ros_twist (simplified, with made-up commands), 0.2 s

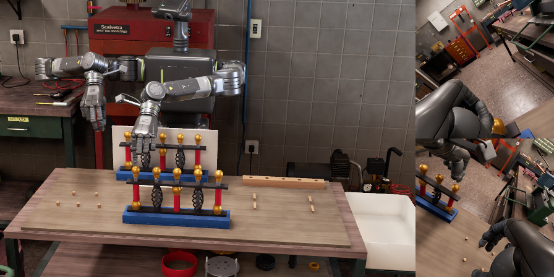R 472 -221 1135, 1 14 -99, 100 0 1, 37, tips 15 20 124, 24 73 125, 6 73 125, -10 40 66, -21 39 59. L 675 -60 1102, 20 -8 -98, -98 -2 -20, 0, tips 30 -52 84, 17 -52 126, 6 -45 79, -10 -41 73, -24 -39 71. Base. Camera 2193 250 1755, -93 -6 -35, -7 100 3

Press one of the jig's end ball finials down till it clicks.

right_twist: {linear: {x: 0.000, y: 0.000, z: 0.000}, angular: {x: 0.00, y: 0.00, z: 0.00}}
right_gripper: {position: 0.038}
right_thumb: {thumb_x: 0.000, thumb_y: 0.000, thumb_z: 0.000}
right_index: {index_x: 0.000, index_y: 0.000, index_z: 0.000}
right_middle: {middle_x: 0.000, middle_y: 0.000, middle_z: 0.000}
right_ring: {ring_x: 0.000, ring_y: 0.000, ring_z: 0.000}
right_little: {little_x: 0.000, little_y: 0.000, little_z: 0.000}
left_twist: {linear: {x: 0.000, y: 0.000, z: 0.000}, angular: {x: 0.00, y: 0.00, z: 0.00}}
left_gripper: {position: 0.000}
left_thumb: {thumb_x: -0.005, thumb_y: 0.003, thumb_z: 0.006}
left_index: {index_x: 0.000, index_y: 0.000, index_z: 0.000}
left_middle: {middle_x: 0.004, middle_y: 0.000, middle_z: -0.006}
left_ring: {ring_x: 0.000, ring_y: 0.000, ring_z: 0.000}
left_little: {little_x: 0.000, little_y: -0.001, little_z: -0.010}
cmd_vel: {linear: {x: 0.000, y: 0.000}, angular: {z: 0.00}}
